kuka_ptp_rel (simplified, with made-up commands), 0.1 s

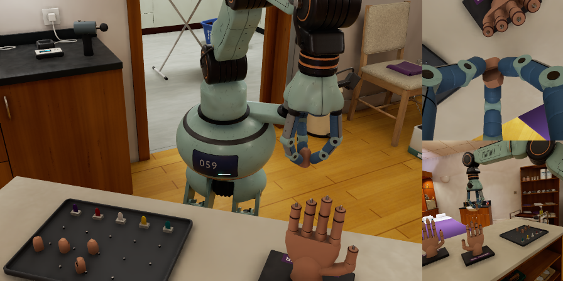R joints -28 33 52 -4 88 9, 530 269 311, 0 -1 -100, 95 32 0, 15, tips 0 -16 146, 13 7 146, -14 8 146. Torso joints 285. Base. Camera 1192 267 684, -85 -21 -48, -25 97 1

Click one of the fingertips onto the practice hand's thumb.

PTP_REL {A1 -1.62, A2 2.98, A3 -4.03, A4 -0.14, A5 0.93, A6 -0.14}
GRIP(0.2)
